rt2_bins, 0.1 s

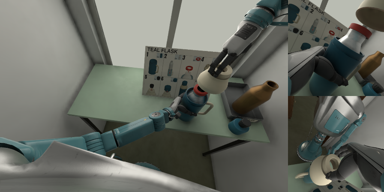R 503 -165 358, 0 0 -100, -75 66 0, 59, tips 15 9 125, 24 82 125, 6 82 125. L 486 -148 110, 22 -93 -31, -97 -23 0, 96, tips 16 -2 126, 22 -117 115, 5 -115 122. Camera 132 19 643, 55 14 -83, 25 -97 0

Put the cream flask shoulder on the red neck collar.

0 127 132 117 129 128 147 139 128 129 128 129 127 128 128 128 128 128 128 128 128 128 128 31 128 128 128 128 128 128 128 128 128
